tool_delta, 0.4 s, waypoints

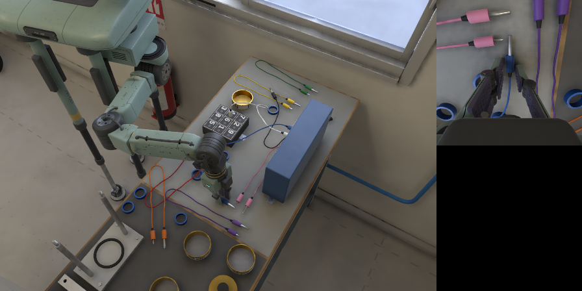R -18 1040 526, 9 99 -7, -61 0 -79, 21. Base. Camera 1963, -2 82 57, 100 3 0

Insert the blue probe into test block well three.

R500500504500500501479 B500500500
